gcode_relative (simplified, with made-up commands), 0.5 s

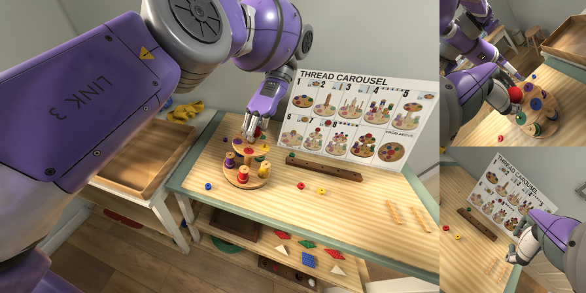R 534 -345 231, 0 0 -100, 99 17 0, 12, tips 17 28 106, 18 66 108, 6 43 74, -10 40 66. L 535 48 183, 0 0 -100, 97 -24 0, 39, tips 15 -18 125, 23 -72 125, 7 -72 125, -10 -43 55. Base. Head 20 43. Camera 190 28 437, 69 24 -68, 33 -94 0

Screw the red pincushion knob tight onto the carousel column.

T1 G91 G1 X0.0 Y0.0 Z0.0 A0.0 B0.0 C0.0 S12.4
T2 G91 G1 X-0.1 Y-0.2 Z0.4 A-0.1 B-0.1 C9.6 S43.9
T2 M100 (thumb) -0.7 21.0 3.5
T2 M100 (index) 1.3 -10.9 1.6
T2 M100 (middle) 0.5 -9.9 2.5
